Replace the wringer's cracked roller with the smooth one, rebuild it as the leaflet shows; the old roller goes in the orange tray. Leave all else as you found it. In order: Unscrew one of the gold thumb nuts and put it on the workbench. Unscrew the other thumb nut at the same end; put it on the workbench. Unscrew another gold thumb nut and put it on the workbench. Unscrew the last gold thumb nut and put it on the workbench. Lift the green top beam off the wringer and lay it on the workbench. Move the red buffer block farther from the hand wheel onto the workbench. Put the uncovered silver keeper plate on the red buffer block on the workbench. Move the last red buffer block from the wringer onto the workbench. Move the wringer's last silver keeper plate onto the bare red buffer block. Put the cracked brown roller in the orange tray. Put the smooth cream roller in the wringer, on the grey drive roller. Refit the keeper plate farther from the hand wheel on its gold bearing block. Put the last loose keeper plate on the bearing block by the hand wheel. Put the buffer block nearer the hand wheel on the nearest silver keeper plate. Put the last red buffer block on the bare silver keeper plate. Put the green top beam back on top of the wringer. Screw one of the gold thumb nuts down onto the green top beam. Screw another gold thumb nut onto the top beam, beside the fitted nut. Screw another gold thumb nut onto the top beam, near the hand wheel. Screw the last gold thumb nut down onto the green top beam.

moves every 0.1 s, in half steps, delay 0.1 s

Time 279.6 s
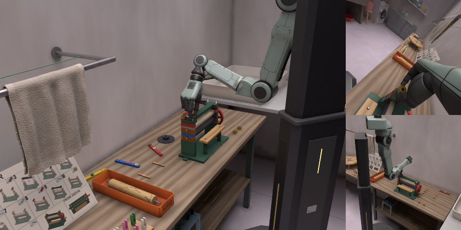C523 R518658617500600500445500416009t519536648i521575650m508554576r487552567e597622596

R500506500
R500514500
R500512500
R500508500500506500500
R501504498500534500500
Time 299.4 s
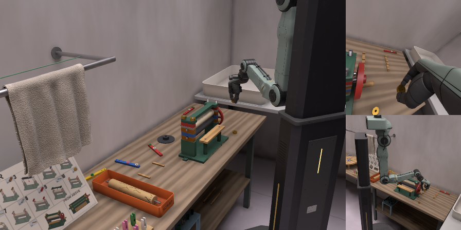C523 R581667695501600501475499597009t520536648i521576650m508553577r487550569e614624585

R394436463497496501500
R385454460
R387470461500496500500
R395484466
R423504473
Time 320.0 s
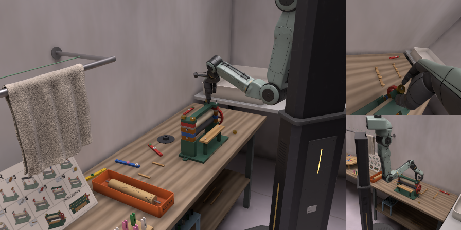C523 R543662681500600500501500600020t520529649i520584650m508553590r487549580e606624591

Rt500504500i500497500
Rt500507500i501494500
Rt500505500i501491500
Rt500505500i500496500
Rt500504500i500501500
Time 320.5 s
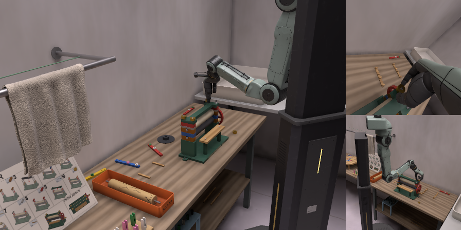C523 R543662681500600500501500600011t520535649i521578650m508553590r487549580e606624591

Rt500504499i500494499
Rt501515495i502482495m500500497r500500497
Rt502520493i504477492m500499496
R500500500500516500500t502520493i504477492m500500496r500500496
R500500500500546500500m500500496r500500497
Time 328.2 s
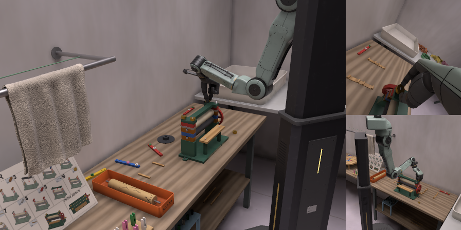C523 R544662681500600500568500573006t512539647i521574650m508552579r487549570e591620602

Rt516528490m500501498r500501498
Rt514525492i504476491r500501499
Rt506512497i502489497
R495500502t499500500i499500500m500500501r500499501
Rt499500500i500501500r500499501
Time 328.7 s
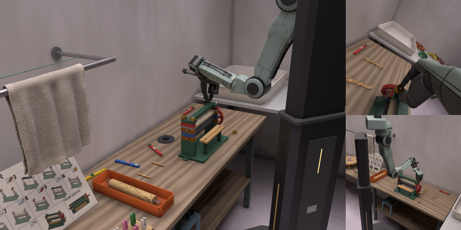C523 R544662681501600500570500571007t512538647i521575650m508554576r487551568e590619602

Rt500499500
Rt501499500
Rt501498500i500500499
Rt503494500i499505499m500499502r500500502
Rt507489501i499510500m500500502r500499506
R500498500t507488501i499512500m500497506r500499507
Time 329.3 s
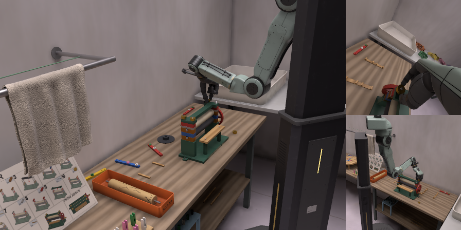C523 R543662681500600500570500571012t511534648i520578649m508553577r487550569e590619603

Rt505491501m500499509r500499507
R502480501i500504500m500500508r500499505
R502456501t501498500m500501505
R512452502500496500500m500501503r500500502
R527466503500490500500
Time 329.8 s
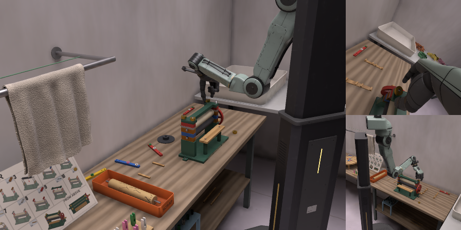C523 R543657681500600500570500571030t519522649i520591650m508552588r487548579e589619603

R558488503500482500500
R587508507500474500500
R605532509500464500500
R611554511500456500500
R599576509500452500500
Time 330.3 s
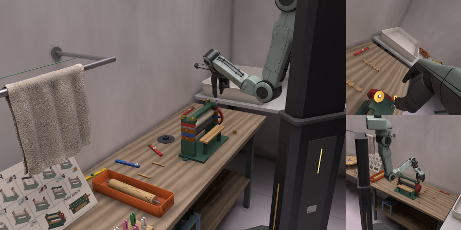C523 R564657683500600499550501587031t519522649i520591650m508553589r487548580e608624590

R580594507502450501500
R561608506503450499500t501500500
R547616504503452499500
R533622503502454501500
R523628502504456501500
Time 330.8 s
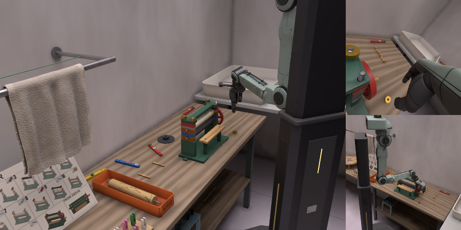C523 R582685685501600499506501600031t520522649i520591650m508553589r487548580e617624576

R515620501504462501500
R508600501502472501500
R504568501502484501500
R501532498502494501500
hold
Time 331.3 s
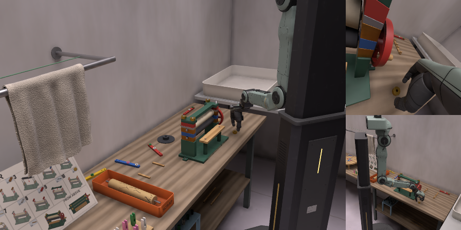C523 R585710686500600500479500598031t520522649i520591650m508553590r487548580e615624578

hold
hold
R499500502
hold
R497500503
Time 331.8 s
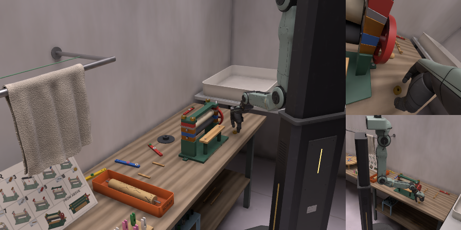C523 R585710685500600500479500598031t520522649i520591650m508553589r487548580e615624578

hold
hold
hold
R497514501t500503500i500497500
R497526503t500505500i500496500
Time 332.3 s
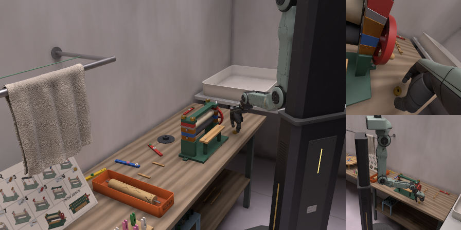C523 R585711686500600500479500598031t520522649i520591650m508553589r487548580e615624579

R497526501i500496500
R500520500t500501500i500499500
R500512500t500504499i500495499m500500498r500500498
R500502500500498500500t500501500i500498500m499500500r499500500
Rt500502500r499500500
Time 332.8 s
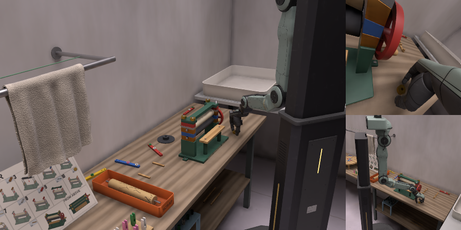C523 R584716686500600500479500598022t520528648i520585649m508553588r487548579e615624581

Rt500505500i500496500m500500498r500500498
Rt500499500i499500500m500500501r501500501
hold
Rm500500502
R501500498
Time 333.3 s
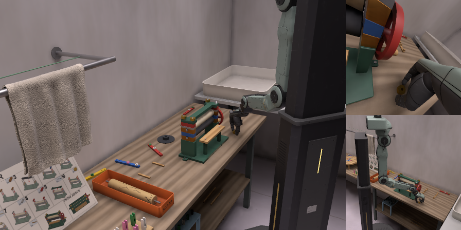C523 R584716686500600500478500598022t520528648i520585650m508552589r487548580e615624581

hold
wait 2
Rt500503500i500498500
Rt500507500i501494500
Rt500510500i501491500
Rt500501500i500499500
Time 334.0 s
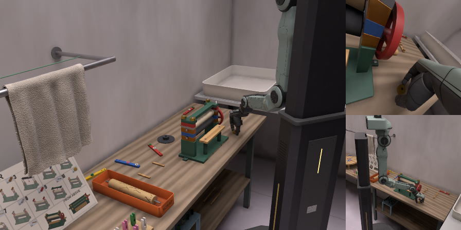C523 R585716686500600500478500598019t520530648i520583650m508552589r487548580e615624581

Rt500505499i500495499m500500499r500500498
Rt500501500i500498500m500500501r500500499
Rt500503501i500497501m500500501
Rt500501500i500499500m500501500
Rt500507498i501493498m500500497r500500498
Rt501513496i502488496m500499496r500500496
R500480500i502488496m500500496
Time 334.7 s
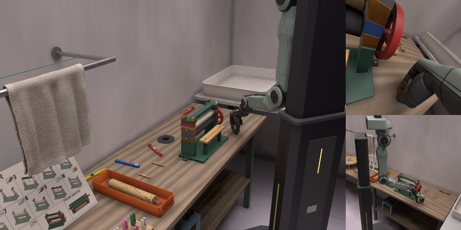C523 R585716686500600500478500598010t520536648i521577650m508553588r487548578e615624581

R500446500t501514496i502486496m500500496r500500497
R498412499m500500496r500500497
R495386496500498500500m500500496r500500497
R489372496500496500500m500500496r500501497
R481370493498496499500m500500496r500501497
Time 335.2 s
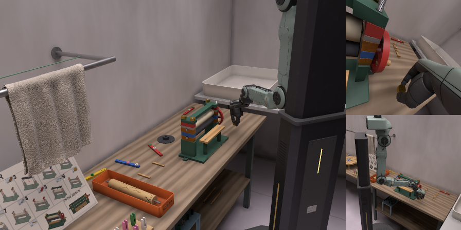C523 R584695686500600501477499597009t519537648i521576650m508553581r487549572e617624574

R472372490498496499500
R460376486497496501500t502514496m500501497r500501497
R444388478497496501500
R425400472498496499500
R413424470498496499500m500501499r499502499
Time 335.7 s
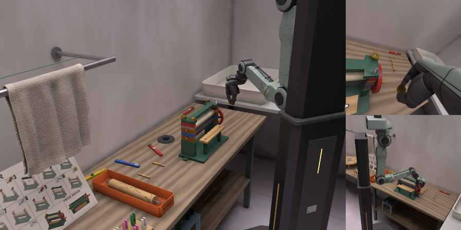C523 R573662681500600501474499596009t519537648i521576650m508554577r487550568e617624577

R411454469
R426486475
R451510483499498502500
R476518490
R491510495
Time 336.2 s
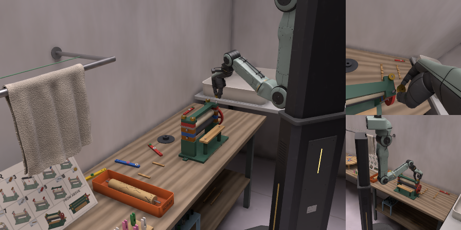C523 R555654675501600500472500596009t520537648i521576650m508554576r486552567e616624581

R498502499
hold
hold
R500502500
R500506500
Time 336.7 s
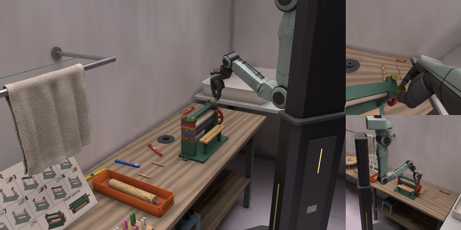C523 R554656674500600500472500596009t520537648i521576650m508554576r486552567e616624581

R503506499
R501506498
R500504500
R499504502
R499504502
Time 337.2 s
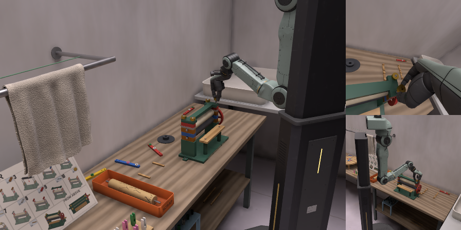C523 R554657674500600500472500596009t520537648i521576650m508554576r486552567e616624580

R500504500
hold
hold
hold
R500508500
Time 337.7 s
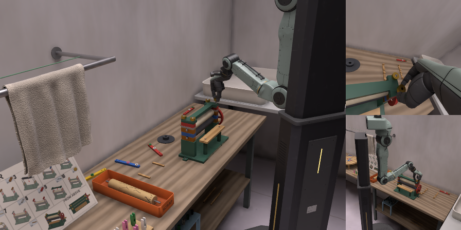C523 R554658674500600500472500596009t520537648i521576650m508554576r486552567e616624580

R500514500
R500512500
R500506500500504500500
R500504500500526500500
R500502500500548500500
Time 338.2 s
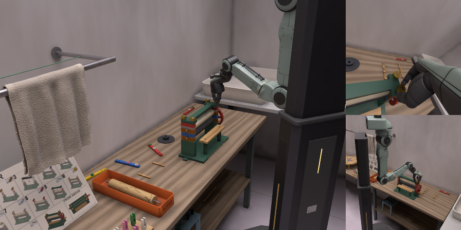C523 R554661674500600500480500598009t520537648i521576650m508554576r486552567e616624580

R500498500500546500500
R500498500500524500500
hold
hold
Rt503511497i502489497
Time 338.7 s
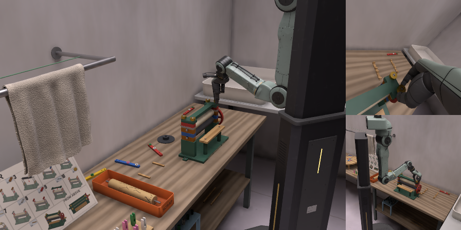C523 R554661674500600500501500600009t519537648i521576650m508554576r486552567e615624582

Rt501504499i501496499
Rt499500500i499500500
Rt499500500i500501500
Rt500499500i500501500
hold
Rt500498500i499502500
Rt500496500i499504500
Rm500500501r500500501
Rt501497500m500499506r500498505
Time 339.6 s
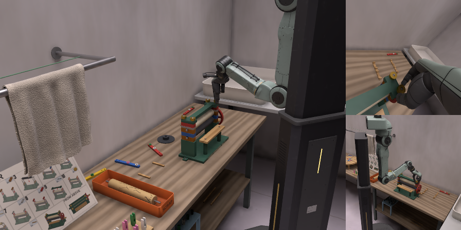C523 R554661674500600500501500600016t519533648i520580650m508554576r486552567e615624582

Rt501498500i500501500m500500507r500499506
Rt500498500i500501500m500500506r500499506
R501500498m500499507r500499506
R499500489m500498505r501498505
R503498478m500499504r501498504
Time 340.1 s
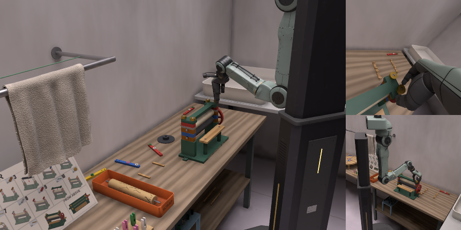C523 R554661674500600500501500600020t519529648i520583650m508553585r486550575e615624582

R519498470m500500502
R535500467r500500501
R523500459i500493499
R495500454i501491499
R466500469i501494499
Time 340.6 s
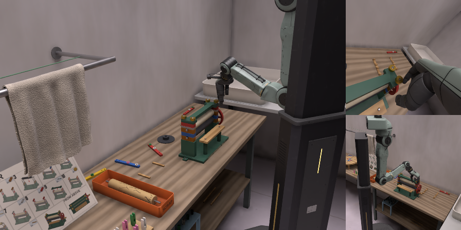C523 R559660665500600500501500600021t519529648i519586650m508552589r487548579e622624575

R448502492
R453502520i500501500
R474500540
R509500541i499504501
R538500532i499505501
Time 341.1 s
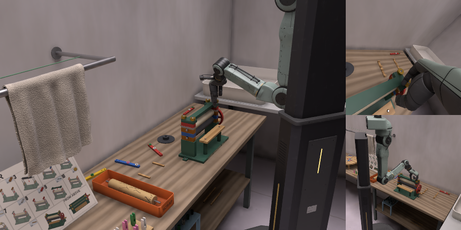C523 R549661667500600500501500600018t519529648i521580649m508552589r487548579e616624581

R554500508i498506501
R565502482i497506501
R540502459i497495499
R502500452i499492499
R463500466i500495499
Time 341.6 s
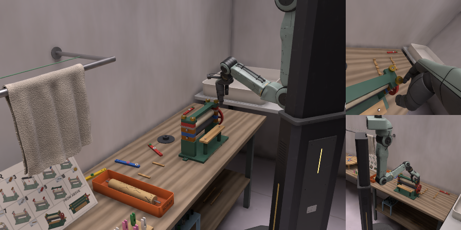C523 R559661667499600500500500600022t519529648i519588651m508552589r487548579e621624576

R444502491
R452502522
R475502542
R508500543
R538500532i498505501
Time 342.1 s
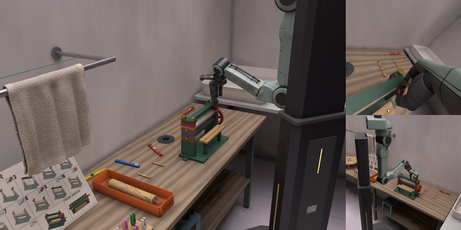C523 R549661668500600500501500600018t519528648i521579649m508552589r487548579e615624582

R554500508i498507501
R568500486i496511502
R562502467499506496500i495509501
R525502452i496492499
R474500464i499490499
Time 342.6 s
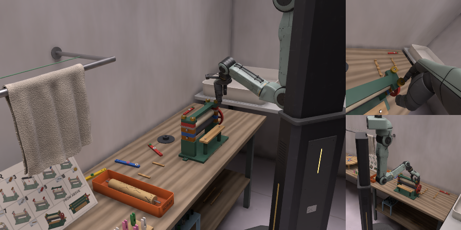C523 R558661668500600500500500600026t519529648i518595651m508552589r487548579e621624576

R441502488i500494499
R440502520i500496500
R468504544
R510502546
R542498531i499503500
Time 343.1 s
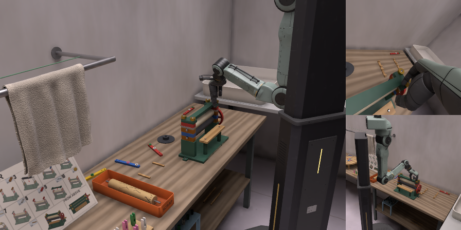C523 R549661668500600500501500600019t519528648i520582650m508552589r487548579e615624582

R556498504
R560500479i497500499
R533500461i499493499
R499500453i500491499
R465502467i500493499
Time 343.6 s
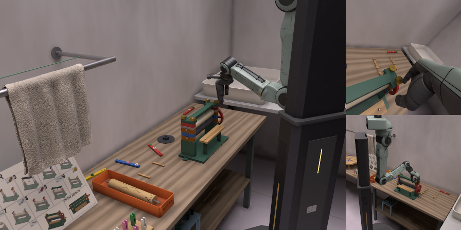C523 R559661667500600500501500600022t519529648i519588650m508552589r487548579e621624576

R446502492
R453502520i499500500
R476502540i499502500
R509500541i499504501
R538498532i499506501
